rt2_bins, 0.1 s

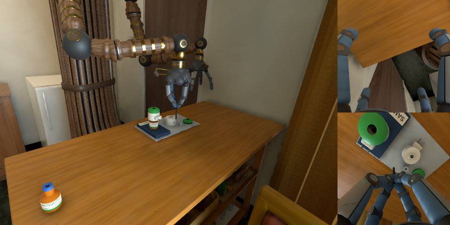R 636 -145 149, 1 0 -100, 49 87 0, 1, tips 0 -9 178, 10 0 179, 0 11 179, -10 0 179. L 599 307 156, 0 0 -100, 0 -100 0, 195, tips 0 110 179, 110 0 179, 0 -110 179, -110 0 179. Base. Camera 953 -931 427, -39 85 -36, 90 43 4

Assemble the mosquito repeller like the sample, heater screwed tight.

0 124 110 131 128 128 128 255 128 128 128 128 128 128 128 128 128 128 128 128 128 128 128 128 128 128 0 128 128 128 128 128 128 128 128 128 128 128 128 128 128 128
